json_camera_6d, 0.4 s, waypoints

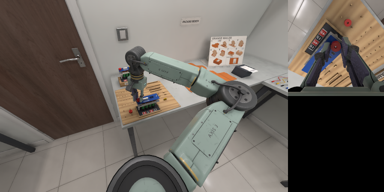R -34 13 570, 0 72 70, -87 -34 35, 25. Base. Head 4 44. Camera 518, 0 -72 -70
{"arm": {"position": [-0.034, 0.013, 0.570], "rotation": [-0.486, 0.609, -0.626, -0.874, -0.341, 0.347], "gripper": 0.025}, "base": [0.000, 0.000, 0.000], "head": [0.075, 0.770]}

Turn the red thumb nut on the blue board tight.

{"arm": {"position": [-0.033, 0.014, 0.569], "rotation": [-0.701, 0.500, -0.509, -0.713, -0.484, 0.506], "gripper": 0.017}, "base": [0.000, 0.000, 0.000], "head": [0.072, 0.770]}
